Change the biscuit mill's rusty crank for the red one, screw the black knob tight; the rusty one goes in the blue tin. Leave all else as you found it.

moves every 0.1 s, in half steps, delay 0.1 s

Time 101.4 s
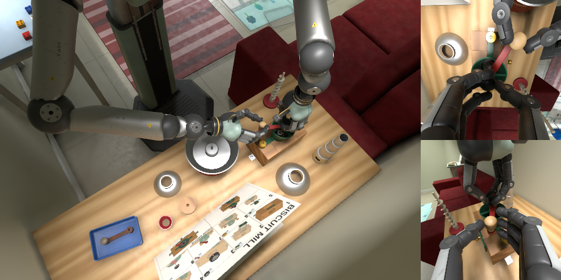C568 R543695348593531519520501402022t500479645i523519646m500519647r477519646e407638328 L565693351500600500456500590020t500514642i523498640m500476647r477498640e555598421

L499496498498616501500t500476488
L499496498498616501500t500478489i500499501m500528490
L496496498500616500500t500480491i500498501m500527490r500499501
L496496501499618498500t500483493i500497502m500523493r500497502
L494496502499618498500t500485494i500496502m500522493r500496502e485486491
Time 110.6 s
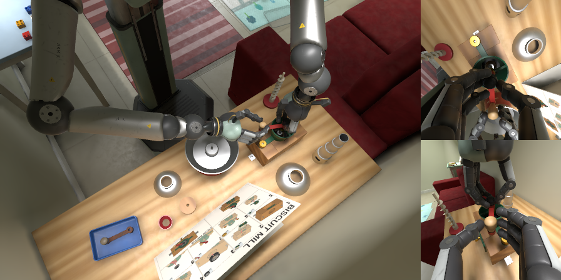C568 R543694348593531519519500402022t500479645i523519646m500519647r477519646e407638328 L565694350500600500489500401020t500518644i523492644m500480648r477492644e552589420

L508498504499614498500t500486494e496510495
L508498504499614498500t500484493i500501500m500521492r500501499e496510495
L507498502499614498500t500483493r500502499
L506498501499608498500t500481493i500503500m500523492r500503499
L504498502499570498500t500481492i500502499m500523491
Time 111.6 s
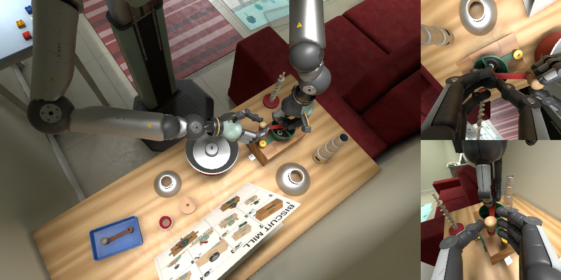C568 R544694348593531519519500402022t500479645i523519646m500519647r477519646e407638328 L565694351500600500400500494020t500518644i523492644m500480648r477494643e551586420

L503500500499494498500t500500499m500501500r500501499
L503498500500490500500m500499500
L503498500498480501500t500500499i500499500r500499500
L503500500498446501500t500500499i500498500m500499499r500498500e511534501
L504500502500408500500t500502499i500496500m500498499r500497500
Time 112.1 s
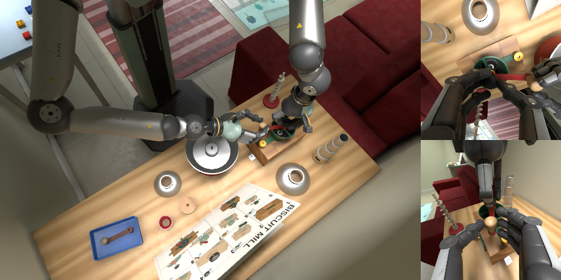C568 R543694348593531519519500402022t500479645i523519646m500519647r477519646e407638328 L565694351500600500401500487025t500520644i523492643m500478648r477494643e551587420

L504500505502390499500t500506500i500490501m500494499r500490501
L502498506502390499500t500508501i500488503m500495500r500486503
L499498506500390500500t500507501i500489503m500498500r500486503
L499500506500388500500t500504501i500492502
L501500504500390500500t500500501m500501499r500495501
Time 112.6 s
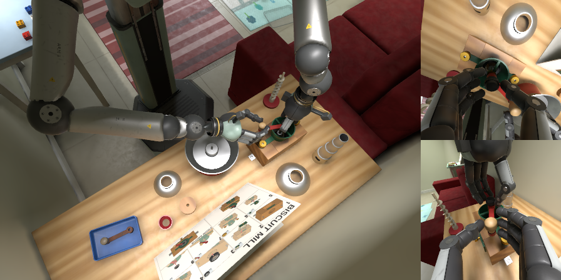C568 R544694348593531519519500402022t500479645i523519646m500519647r477519646e407637328 L566693350500600500454500411036t500527645i523480646m500473647r477481645e554595421

L501498504500390500500t500498500r500497501
L499498506500390500500m500501500e499516496
L499498508500390500500e498504497
Re506502501 L498498507501390502500e495500496
L499498506501388502500e494498492
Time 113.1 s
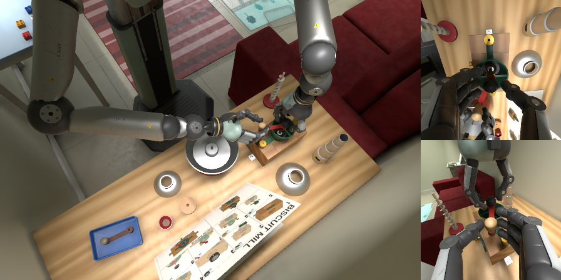C568 R544694348593531519519501402022t500479645i523519646m500519647r477519646e407637328 L566693351500600500553500416035t500527645i523476646m500475647r477476646e556600421

L496500505500388500500e496504498
L498494504500390500500e496500498
L498498507500390500500e498504497
L496498505500388500500e495504496
L496498505501388502500e492504493
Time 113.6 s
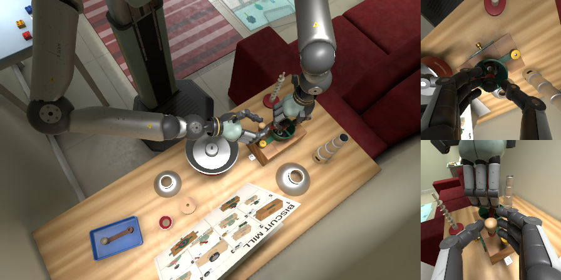C568 R543694348593531519519500402022t500479645i523519646m500519647r477519646e407638328 L566693351500600500600500504034t500527645i523476646m500475647r477476646e556599422

L498498504501390502500e494506492
L497500502500390500500e495506494
L497498502500390500500e494504495
L497496502500388500500e492500493
L497498502500390500500e494506492
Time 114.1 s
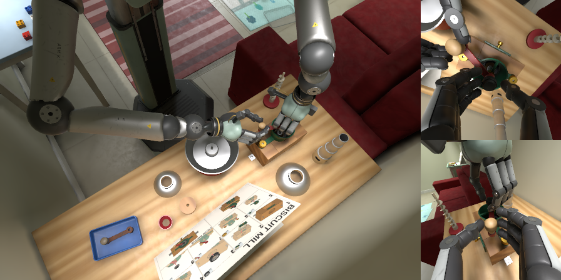C568 R544694348593531519519500402022t500479645i523519646m500519647r477519646e407638328 L565693351500600500546500589034t500527645i523476646m500475647r477476646e556599422

L497498500500390500500e491508489
L500500500500394500500e490504490
L500500503500432500500
L500496503498474501500
L501496504
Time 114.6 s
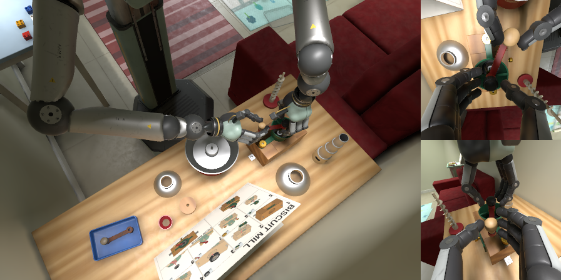C568 R543694348593531519519501402022t500479645i523519646m500519647r477519646e407638328 L565694350500600500458500591034t500527645i523476646m500475647r477476646e555600421

hold
Lt500498500i500501500m500502500r500501500
L498498504500502500500t500495500i500504500m500506500r500505500
Lt500492500i500508500
L498498504500502500500t500495500i500504500m500506500r500505500
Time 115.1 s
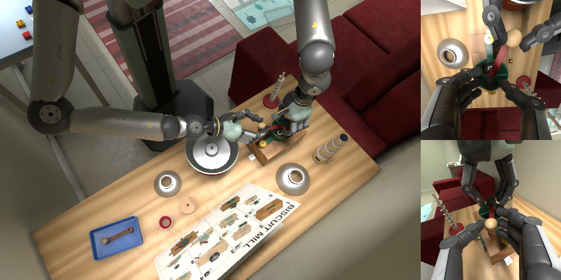C568 R544694348593531519519500402022t500479645i523519646m500519647r477519646e407638328 L565693350500600500456500590031t500525645i523477646m500477647r477477646e555600421

L498498504500504500500t500495500i500504500m500506500r500505500
L500498503500504500500t500501500i500504500m500501499r500505500
L500498503500506500500t500494498i500502499m500504498r500502499
L499500506499510498500t500480492i500508497m500511496r500507497
L499498506499518498500t500469484i500513494m500518493r500513494
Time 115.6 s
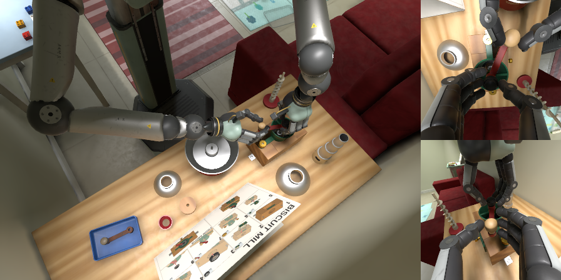C568 R543694348593531519519500402022t500479645i523519646m500519647r477519646e407638328 L565693350500600500459500591024t500522645i523484646m500480647r477484646e555599421

L499498506500550500500t500468482i500514494m500521492r500514494
L499496506500588500500i500511496m500525491r500511496e487478493
L500496503498606501500t500473486m500528490r500505499
L498496501498610501500t500476487i500502500m500530489
L498496504500612500500t500478489i500499501m500530489r500499501
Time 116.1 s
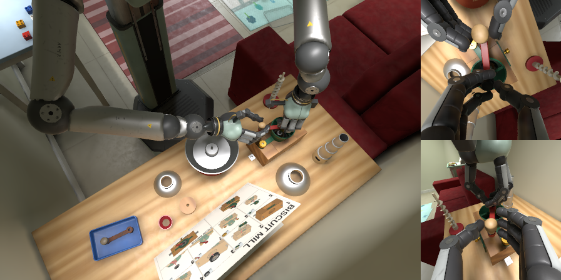C568 R544694348593531519519500402022t500479645i523519646m500519647r477519646e407638328 L565694351500600500516500599020t500513642i523499640m500475648r477499640e555595422

L498496504500614500500t500482491i500497502m500524492r500497501e491484495
L498496504500612500500t500485493i500496502m500523493r500496502e494498495
L498496507500612500500t500487495i500496502m500521494r500496502e492506493
L498498507500612500500t500488495i500496502m500524492r500496502e496508495
L498498507500612500500t500488495m500525492r500498501e496506495
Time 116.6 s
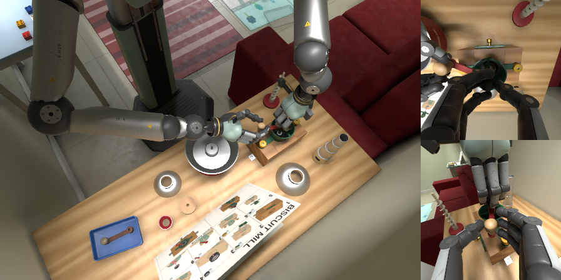C568 R544694348593531519519501402022t500479645i523519646m500519647r477519646e407638328 L566693351500600500593501536021t500514643i523496642m500475648r477496642e555591422

L499498508502612499500t500489495i500497501m500521493e491506492
L500498507500612497500t500489496m500518495e491512492
L502498509500612500500t500489496i500497501m500519494r500498501e496510495
L503498510500612500500t500489496e494504495
L503498508500612500500t500489496m500518495e491508492
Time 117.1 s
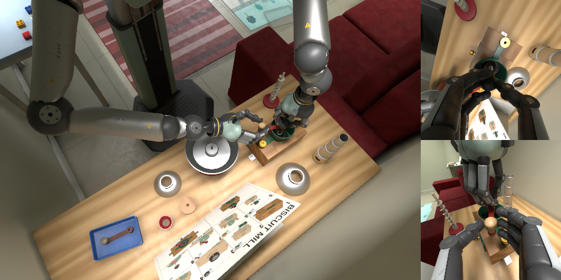C568 R543694347593531519519501402022t500479645i523519646m500519647r477519646e407638328 L566693350500600500578500437021t500517644i523492644m500478648r477494643e554592421

L503498508500612497500t500489496m500516495e491512492
L505500506499612498500t500490496r500498500e492508493
L502500506500612500500t500490496i500498500m500515495r500497500e488504491
L501500504500612500500t500491497i500498501m500513496r500497501e491506492
L501500504499612498500e490510493
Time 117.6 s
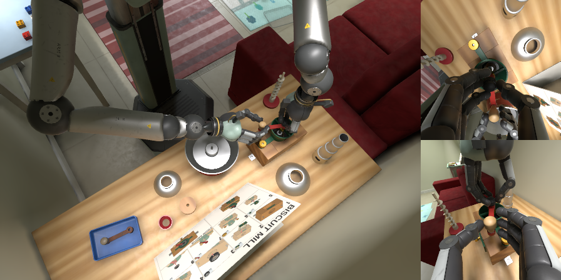C568 R543694348593531519520501402023t500479645i523519646m500519647r477519646e407638328 L566693350500600500485500401021t500518645i523491644m500480648r477494642e553592420

Rt500501500 L501500504499612498500t500487495i500501500m500514495r500497501e494506495
L499500506499612498500r500496502e491504495
L500500507500612500500
Rt500503499 L501500504500608500500
Rt500504499 L501498504499570498500r500499500e494496495
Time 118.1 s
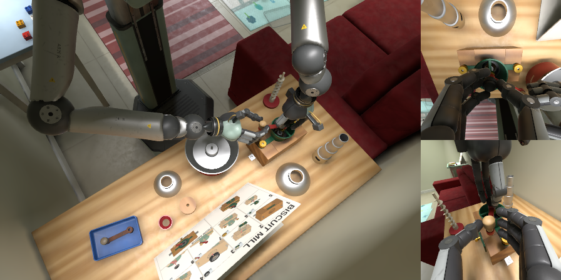C568 R543694348593531519519501402025t500477645i523519646m500519647r477519646e407638328 L565693349500600500407500463021t500518645i523490644m500480647r477493643e552591420

L500498507499528498500
Rt500504499 L504498505500506500500
Rt500504499 L504498505t500486495r500501500
Lt500485494i500501499m500516495r500499501
Rt500502499i500502500m500501499r500501500 Lt500488496m500513496
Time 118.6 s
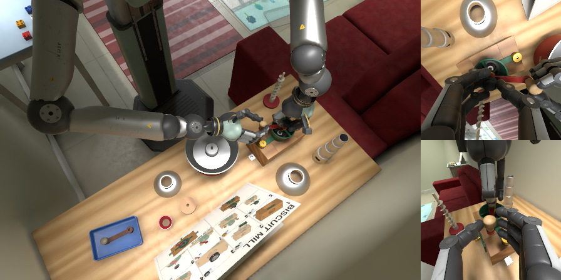C568 R543694348593531519519500402023t500479645i523519646m500519647r477519646e407638328 L565693349500600500400500494021t500518645i523490644m500479647r477492643e552590419

Rt500498499i500505500m500505499r500505500 Lt500495499i500501500m500505499r500499500
Rt500493499i500509500m500508499r500508500 Lt500501500i500499501m500499500r500500499
Rt500488499i500511500m500511500r500511500 Li500498501
Rt500485499i500512500m500512500r500512500 Lm500499500r500499500
Rt500486500i500512500m500512500r500512500 Lt500500499i500497500m500499500r500498500
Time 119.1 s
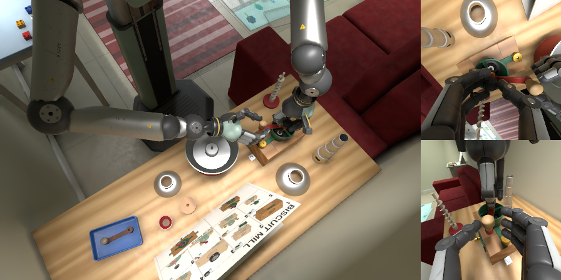C568 R544694348593531519519500402039t500471644i523528646m500528646r477528647e407638328 L566693349500600500400500494025t500521646i523490644m500478648r477492643e552590420

Rt500488501i500512500m500512500r500512500 Lt500502499i500496500m500497500r500496500
Rt500488501i500512500m500512500r500512500 Lt500506500i500490501m500494500r500491502
Rt500489500i500511500m500511500r500511500 Lt500510499i500486501m500492499r500486502
Rt500492500m500508500 Lt500513499i500484502m500491499r500483503
Lt500513499i500485501m500490499r500483502
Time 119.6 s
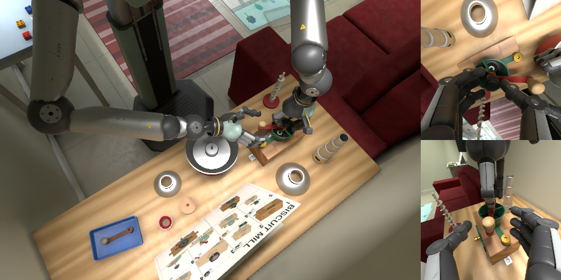C568 R544694348593531519519500402073t500454645i523545646m500545646r477545647e407638328 L566693350500600500400500494038t500528645i523479645m500472647r477481645e552590420

Lt500511500i500486501m500489500r500484502
Lt500510500i500487500m500489499r500486500
Lt500510500i500487500m500488500r500487500
Lt500511500i500488500m500489500r500488500
Lm500493500
